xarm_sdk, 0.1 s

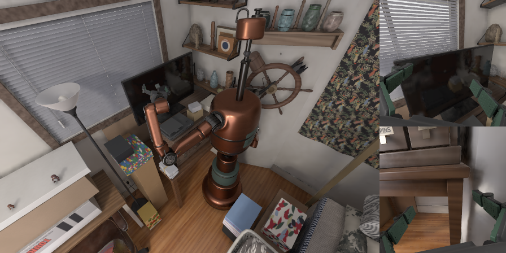R 162 -355 697, 98 14 -15, 17 -97 19, 138. L 407 409 1667, 89 -45 -7, -44 -83 -34, 138. Camera -500 924 2256, 54 -47 -70, -70 -71 -6
right.set_servo_cartesian([162.3, -354.9, 697.4, 129.2, -75.9, 59.8])
right.set_gripper_position(850)
left.set_servo_cartesian([407.3, 408.6, 1667.3, -101.9, -70.0, -105.3])
left.set_gripper_position(850)

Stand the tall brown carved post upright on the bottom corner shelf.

right.set_servo_cartesian([162.1, -355.8, 707.3, 129.2, -76.0, 59.8])
left.set_servo_cartesian([407.3, 408.9, 1677.1, -101.8, -70.0, -105.4])
